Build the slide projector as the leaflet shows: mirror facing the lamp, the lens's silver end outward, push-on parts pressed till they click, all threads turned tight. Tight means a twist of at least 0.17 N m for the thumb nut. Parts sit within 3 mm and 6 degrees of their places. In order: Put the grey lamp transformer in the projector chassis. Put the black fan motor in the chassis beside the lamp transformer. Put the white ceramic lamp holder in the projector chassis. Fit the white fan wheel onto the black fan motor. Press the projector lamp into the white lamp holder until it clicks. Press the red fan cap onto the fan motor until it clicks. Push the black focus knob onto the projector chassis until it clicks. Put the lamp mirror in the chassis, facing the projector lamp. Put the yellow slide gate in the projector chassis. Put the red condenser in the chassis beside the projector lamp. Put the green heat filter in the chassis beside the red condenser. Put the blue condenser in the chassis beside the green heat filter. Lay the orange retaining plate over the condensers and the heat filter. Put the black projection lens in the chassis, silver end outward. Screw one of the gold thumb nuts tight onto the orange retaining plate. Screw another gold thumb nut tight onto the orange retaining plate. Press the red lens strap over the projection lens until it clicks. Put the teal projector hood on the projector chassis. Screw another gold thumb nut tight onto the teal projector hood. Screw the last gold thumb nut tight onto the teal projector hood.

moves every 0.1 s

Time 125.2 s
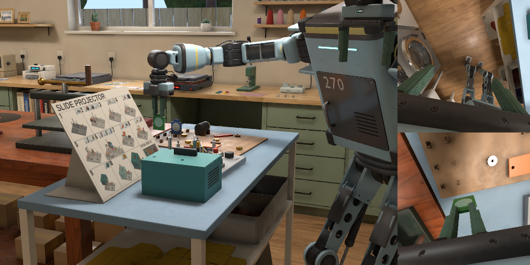C512 R459587727498600501589502455021e532531753 L593522544500600500444500583110e655499508

R518482454
R518483453499499499500
R518483452
R518484452e491496489
R518483452
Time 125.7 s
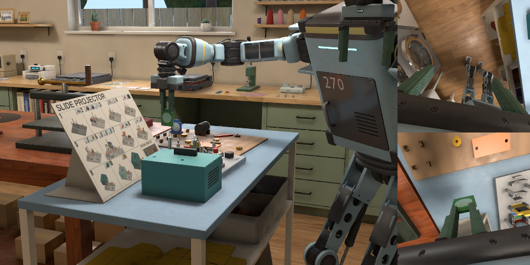C512 R468578702499600500589501455021e529530751 L593522544500600500444500583110e655499508

R518483453500499499500
R518484453
R518484453
R518485453
R518487452e486497474
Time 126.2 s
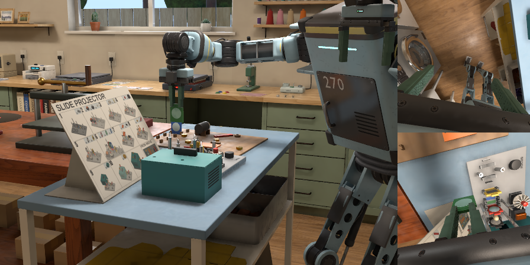C512 R477571679499600500590501456021e523529740 L593522544500600500444500583110e655498508

R518492452
R518499452500499500500
R517510454
R515524459
R512535469499500499500
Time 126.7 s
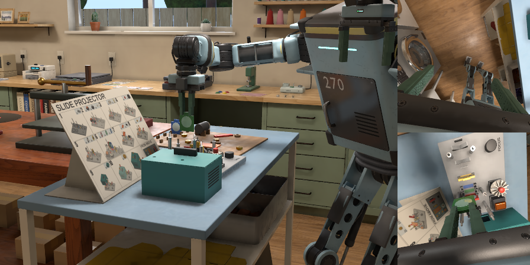C512 R487575653500600500590501457021e517532724 L593522544500600500444500583110e655499508

R508542481
R504539491e502514495
R502530496
R500518499
R500509500
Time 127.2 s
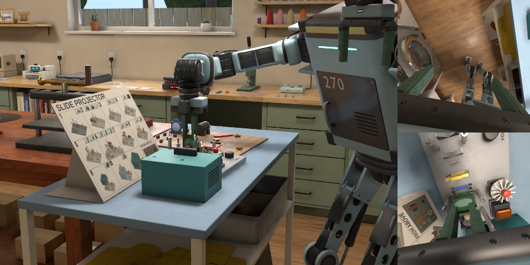C512 R489591649500600500590500457021e518539721 L593522544500600500444500583110e655498508

hold
hold
hold
R500504500501500501500
R500509501
R501512501500500501500
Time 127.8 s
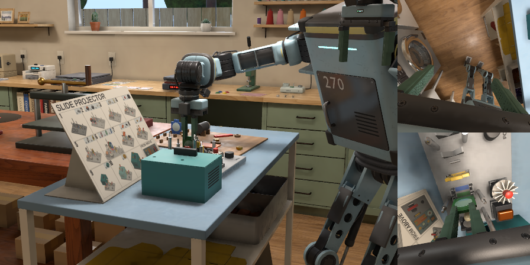C512 R489593649499600500590501457021e518540720 L593522544500600500444500583110e655498508

R500513501
R500514500
R500517500
R500518500
R500515500
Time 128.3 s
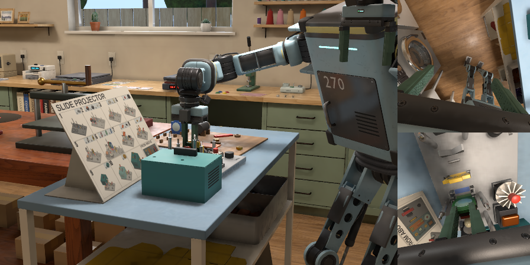C512 R489598649498600500590502457021e519543720 L594522544500600500444500583110e655498508

R500509500
R500503500
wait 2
R500503500
R500505500
R500506500
R500507500
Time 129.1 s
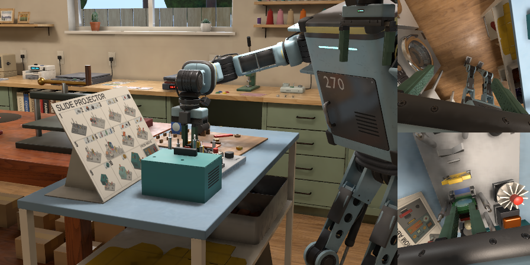C512 R489599649498600500590501457021e519543720 L594522544500600500444500583110e655498508

hold
hold
R500503500
R500501500
hold
hold
